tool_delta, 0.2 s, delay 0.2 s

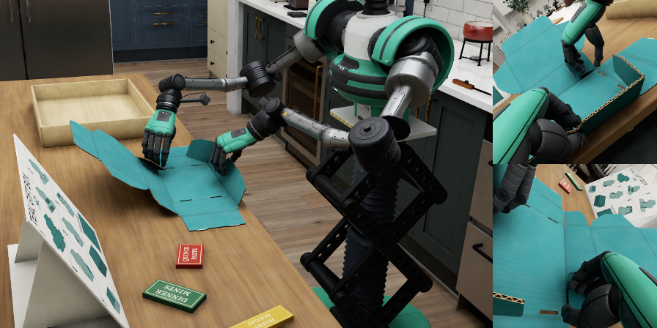R -214 665 1605, -10 99 -12, -8 -13 -99, 24, tips 15 28 124, 21 66 125, 4 67 126, -12 66 121, -27 69 109. L -46 663 1555, -20 97 13, 97 18 16, 0, tips 16 -40 124, 22 -53 126, 4 -52 125, -12 -49 121, -27 -50 109. Base. Camera 1552, 1 39 92, 100 -2 0

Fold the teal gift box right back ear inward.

R510483474500501497516t500492500i500508500m500508499r500514500l500508500 L499501504499500500500t503467483i497521489m501505498r501506497l500499500 B500500500
